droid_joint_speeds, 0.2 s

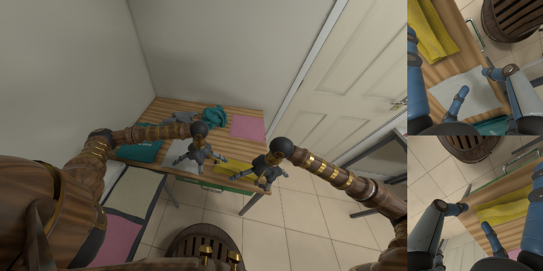R joints 66 65 -103 135 63 -99 56, 460 -218 895, 0 0 -100, 97 24 0, 51, tips 0 -35 179, 146 0 157, 0 35 178, -146 0 158. L joints 46 65 -99 128 65 -98 96, 490 104 896, 0 0 -100, -97 -24 0, 50, tips 0 35 179, 146 0 157, 0 -35 179, -146 0 157. Torso joints 352. Base. Head 11 49. Camera 113 13 1593, 64 12 -76, 18 -98 0

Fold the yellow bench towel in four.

[0.13, 0.01, 0.03, -0.02, 0.03, 0.00, 0.03, 0.74, 0.000, 0.000, 0.000, 0.000, 0.000, 0.000, 0.000, 0.000, 0.000, 0.000, 0.000, 0.000, -0.19, 0.00, 0.04, -0.18, 0.00, 0.04, -0.16, 0.83, 0.000, -0.056, -0.001, 0.000, 0.000, 0.000, 0.000, 0.059, 0.000, 0.000, 0.000, 0.000, 0.000, 0.000, 0.000, 0.00, 0.00, 0.00]
